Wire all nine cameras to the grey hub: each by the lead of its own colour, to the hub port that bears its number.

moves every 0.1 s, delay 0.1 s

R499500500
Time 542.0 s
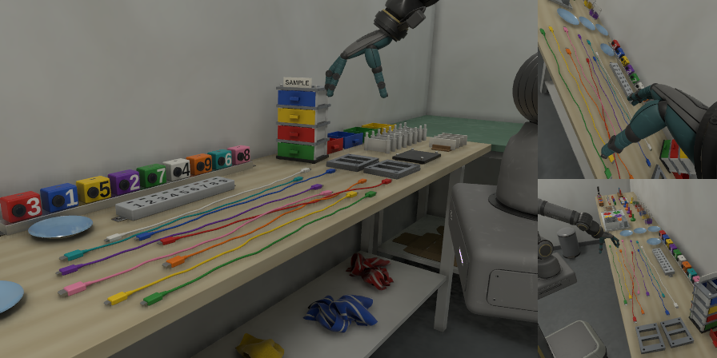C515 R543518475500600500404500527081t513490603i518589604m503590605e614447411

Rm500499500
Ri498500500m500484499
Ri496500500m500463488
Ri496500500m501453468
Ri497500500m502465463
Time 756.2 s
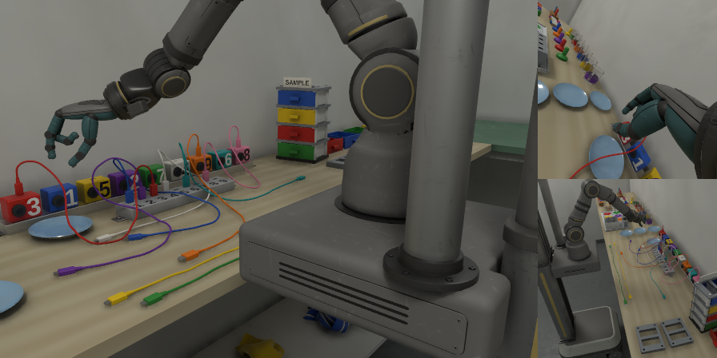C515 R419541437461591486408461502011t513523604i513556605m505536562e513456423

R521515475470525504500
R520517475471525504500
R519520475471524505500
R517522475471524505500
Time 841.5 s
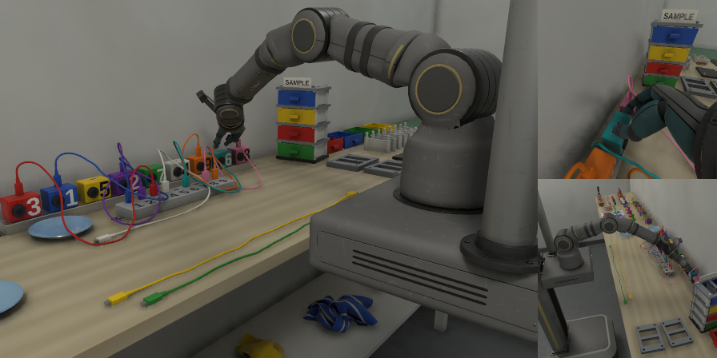C515 R471559559450575543564499577015t512520604i513558606m505536562e525492463

R501497500499499499500i500499500
hold
hold
hold
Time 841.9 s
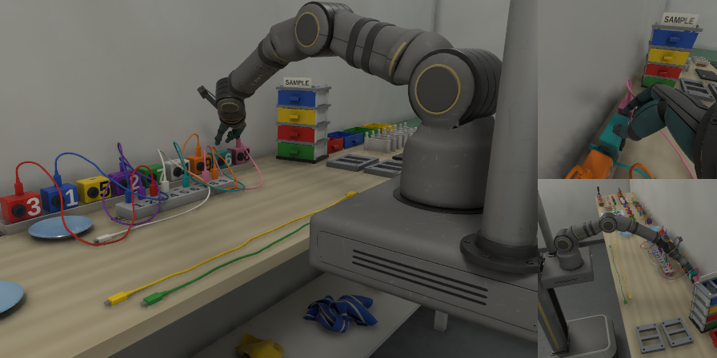C515 R471557559450576541563500577014t513521604i513558606m505536562e526491464

hold
hold
hold
hold
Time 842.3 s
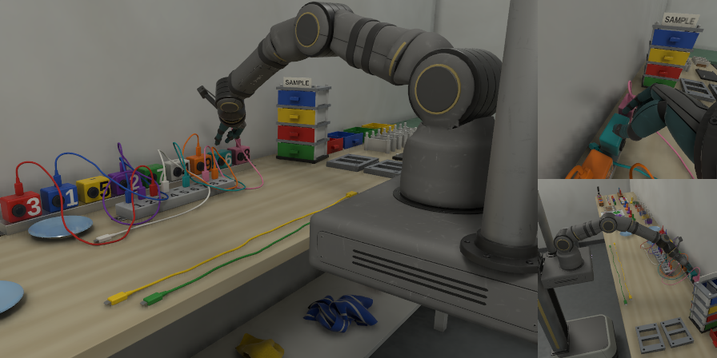C515 R471557559450577541563500577014t513521604i513557606m505536562e526491464

hold
R503500496498500500500
R505500492496500500500
R510500485493500499500
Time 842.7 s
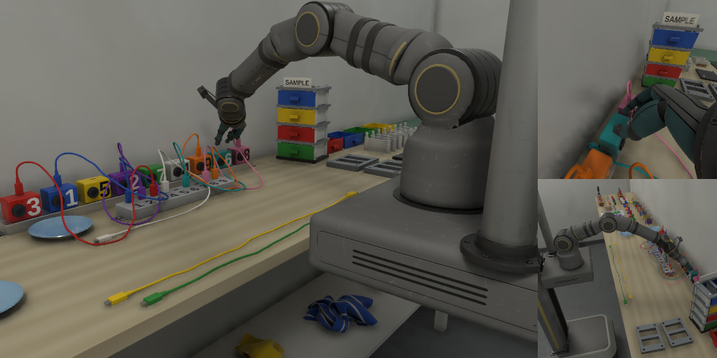C515 R472557558450577540563500577014t513521604i513557606m505536562e526490464

R514502480489499498500e509477495
R517506475486499498500e513476498
R517511473484499498500
R515517474484499498500
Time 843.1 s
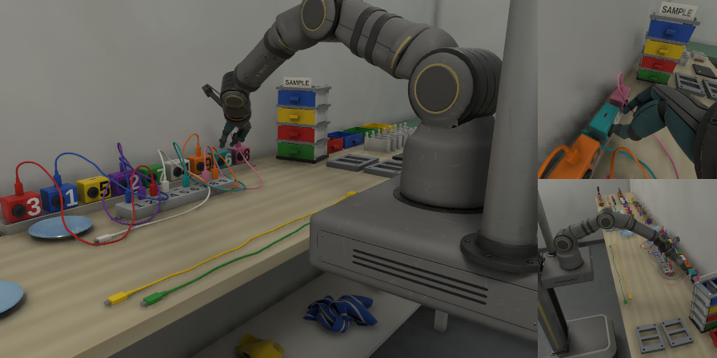C515 R476558552451582531563508577014t513521604i513557606m505536562e528484463

R512522479485499498500
R508525484488499498500
R505524490491499499500
R502520494
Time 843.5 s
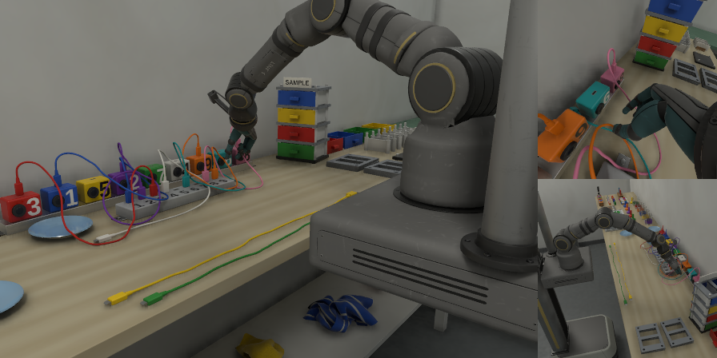C515 R479565545453586518562518576014t513521604i513557606m505536562e532482464

R501515496
hold
R501504499499500500500
hold
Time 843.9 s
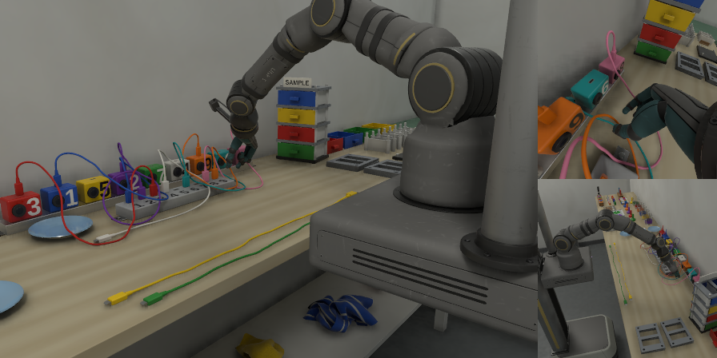C515 R480570544453587515562521576014t513521604i513557606m505536562e533484466

hold
hold
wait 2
R499500499 B501498500
R498500497 B501497500
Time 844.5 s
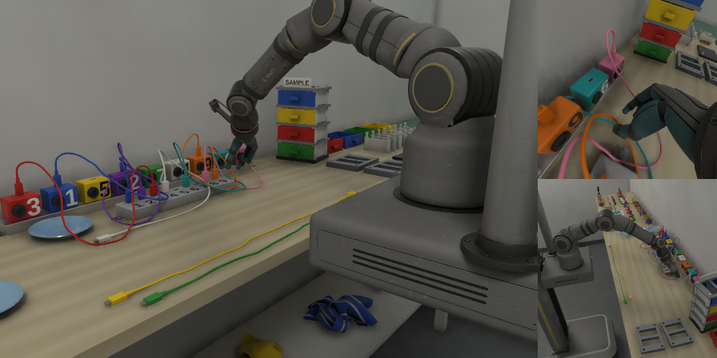C515 R480570544453587514562521576014t513521604i513557606m505536562e533484466

R497500496 B501495500
R497499494 B501494500
R497499492 B502493500
R496500491 B502492500
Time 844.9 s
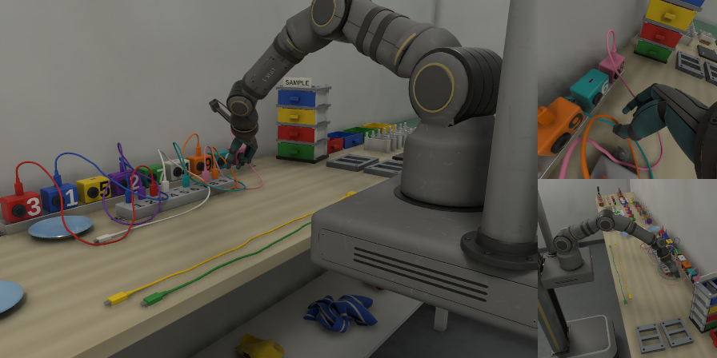C515 R480570544453587514562521576014t513521604i513557606m505536562e533484467

R495500489 B503491500
R494499488 B503490500
R494499487 B503489500
R493500485 B503487500
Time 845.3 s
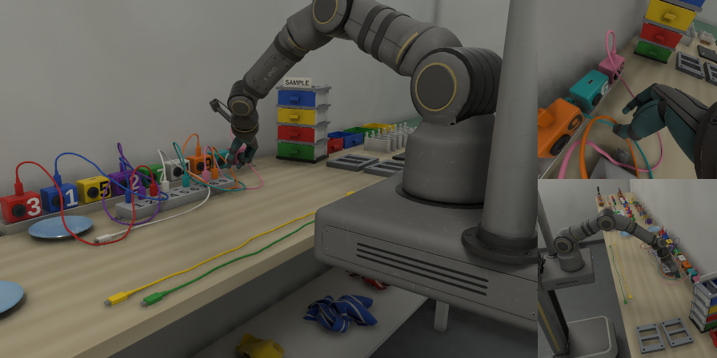C515 R480570545453587514562521576014t513521604i513557606m505536562e534482469

R493500484 B503486500
R492500483 B504486500
R492499482 B504486500
R491500481 B504485501
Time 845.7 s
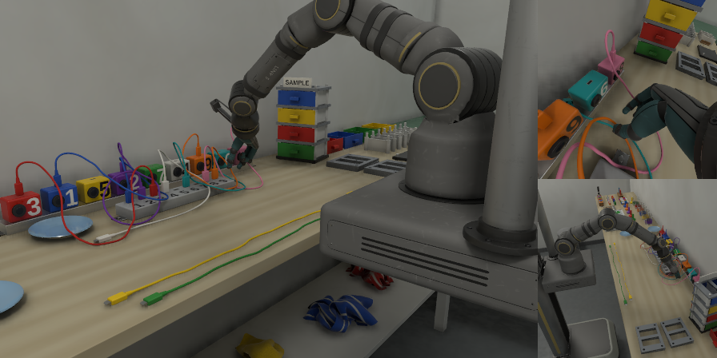C515 R480570545453587514562521576014t513521604i513557606m505536562e535481472

R491500481 B504484501
R491500480 B504483500
R491499480 B504483500
R491500479 B504483500
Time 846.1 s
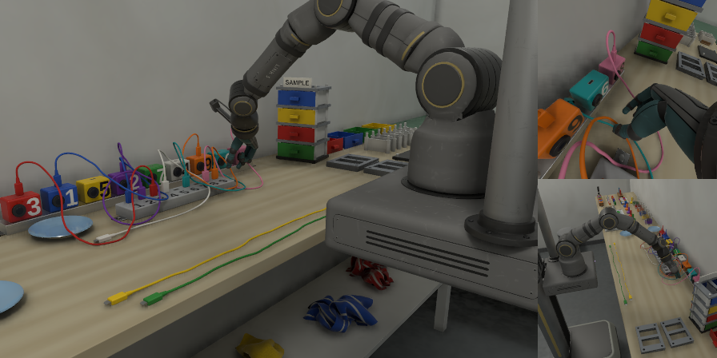C515 R480570545453587515562521576014t513521604i513557606m505536562e536479475

R490500479 B505483500
R490500479e492496487 B505483500
R490500479 B505483500
R490499479 B504483500
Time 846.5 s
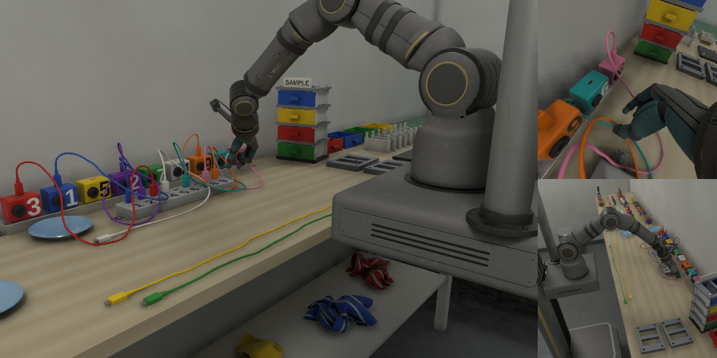C515 R480570545453587514562521576014t513521604i513557606m505536562e537477479

R491499479 B504483500
R491499480 B504484500
R491500480 B504484500
R491500480 B504485500
